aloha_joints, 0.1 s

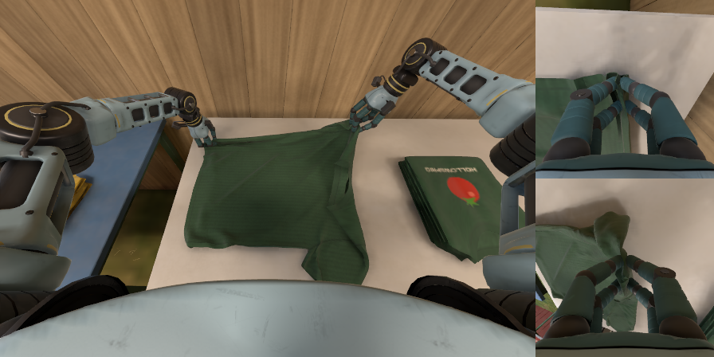R joints 95 43 -102 54 -62 81 -82, 598 -300 153, 1 34 -94, -1 -94 -34, 0, tips 19 -7 132, 19 8 133, -19 7 133, -19 -7 133. L joints 90 29 -119 57 -74 53 23, 638 236 31, 21 -9 -97, 98 -1 21, 0, tips 19 0 129, 19 -12 133, -19 -7 132, -19 4 131. Torso joints 687. Base. Head 0 58. Camera 124 0 573, 53 0 -85, 0 -100 0
[1.573, 0.510, -2.072, 0.997, -1.283, 0.926, 0.409, 0.00, 0.019, 0.000, 0.129, 0.019, -0.012, 0.133, -0.019, -0.007, 0.132, -0.019, 0.004, 0.131, 1.651, 0.748, -1.788, 0.943, -1.081, 1.405, -1.425, 0.00, 0.019, -0.007, 0.132, 0.019, 0.008, 0.133, -0.019, 0.007, 0.133, -0.019, -0.007, 0.133, 0.687, 0.000, 0.000, 0.000, 0.001, 1.013]

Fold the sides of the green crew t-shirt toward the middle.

[1.573, 0.510, -2.072, 0.997, -1.284, 0.925, 0.409, 0.00, 0.019, -0.027, 0.110, 0.019, 0.035, 0.095, -0.019, 0.036, 0.096, -0.019, -0.035, 0.096, 1.620, 0.740, -1.776, 0.895, -1.058, 1.404, -1.470, 0.00, 0.019, 0.026, 0.109, 0.019, -0.037, 0.094, -0.019, -0.036, 0.094, -0.019, 0.036, 0.094, 0.687, 0.000, 0.000, 0.000, 0.000, 1.011]
